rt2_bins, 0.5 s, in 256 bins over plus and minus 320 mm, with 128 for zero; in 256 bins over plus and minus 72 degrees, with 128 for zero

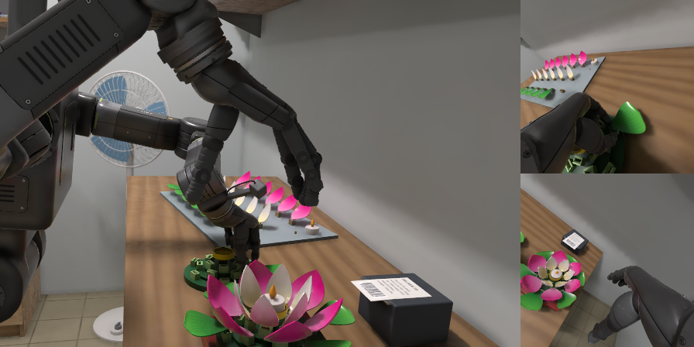R 329 -462 302, 0 0 -100, 100 0 0, 96, tips 15 -12 123, 21 106 124, 4 106 125, -13 107 122, -28 104 102. L 441 -55 45, 20 -12 -97, -61 -80 -3, 10, tips 15 -29 124, 15 -65 125, 7 -43 69, -10 -40 62, -22 -40 57. Base. Camera 209 -942 425, 26 94 -21, 97 -25 6

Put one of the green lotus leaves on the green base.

0 128 128 128 128 128 128 0 128 128 128 128 128 128 128 128 128 128 128 128 128 128 128 125 121 128 128 128 128 226 128 128 128 128 128 128 128 128 129 128 128 129 128 128 129 128 128 128
